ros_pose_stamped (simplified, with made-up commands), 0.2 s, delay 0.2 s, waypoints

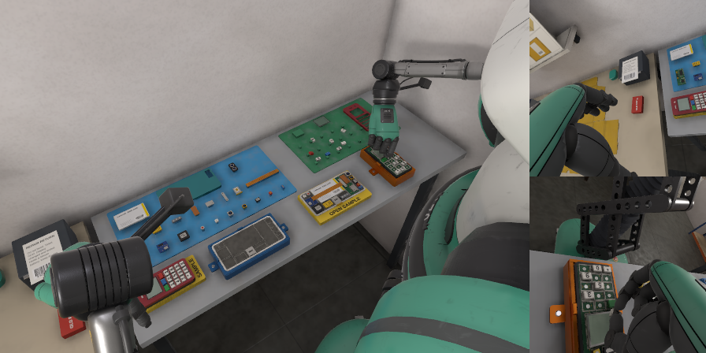R 279 -464 46, 1 1 -100, -53 85 0, 0, tips 17 35 107, 19 55 108, 7 45 63, -10 42 56, -22 41 51. L 415 274 340, 0 0 -100, -100 0 0, 96, tips 15 12 123, 21 -106 124, 4 -106 125, -12 -107 122, -28 -104 102. Base. Camera 116 328 812, 39 -53 -75, -83 -56 -3
right_pose: {position: {x: 0.2789, y: -0.4637, z: 0.0462}, orientation: {x: -0.274, y: 0.962, z: 0.001, w: 0.008}}
right_gripper: {position: 0.0002}
right_thumb: {thumb_x: 0.0174, thumb_y: 0.0346, thumb_z: 0.1065}
right_index: {index_x: 0.0189, index_y: 0.0553, index_z: 0.1078}
right_middle: {middle_x: 0.0067, middle_y: 0.0445, middle_z: 0.0627}
right_ring: {ring_x: -0.0104, ring_y: 0.0419, ring_z: 0.0562}
right_little: {little_x: -0.0217, little_y: 0.0410, little_z: 0.0510}
left_pose: {position: {x: 0.4149, y: 0.2736, z: 0.3404}, orientation: {x: -0.707, y: 0.707, z: 0.000, w: 0.000}}
left_gripper: {position: 0.0960}
left_thumb: {thumb_x: 0.0151, thumb_y: 0.0120, thumb_z: 0.1231}
left_index: {index_x: 0.0211, index_y: -0.1057, index_z: 0.1242}
left_middle: {middle_x: 0.0040, middle_y: -0.1062, middle_z: 0.1253}
left_ring: {ring_x: -0.0125, ring_y: -0.1069, ring_z: 0.1215}
left_little: {little_x: -0.0281, little_y: -0.1044, little_z: 0.1022}
base: {forward: 0.0000, left: 0.0000, turn_left: 0.000}

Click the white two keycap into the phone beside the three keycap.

right_pose: {position: {x: 0.2576, y: -0.4595, z: 0.0419}, orientation: {x: -0.437, y: 0.900, z: 0.001, w: 0.002}}
right_gripper: {position: 0.0000}
right_thumb: {thumb_x: 0.0183, thumb_y: 0.0406, thumb_z: 0.1035}
right_index: {index_x: 0.0197, index_y: 0.0506, index_z: 0.1053}
right_middle: {middle_x: 0.0067, middle_y: 0.0445, middle_z: 0.0626}
right_ring: {ring_x: -0.0097, ring_y: 0.0414, ring_z: 0.0566}
right_little: {little_x: -0.0211, little_y: 0.0407, little_z: 0.0517}
left_pose: {position: {x: 0.4150, y: 0.2736, z: 0.3402}, orientation: {x: -0.707, y: 0.707, z: 0.000, w: 0.000}}
base: {forward: -0.0002, left: 0.0004, turn_left: 0.000}
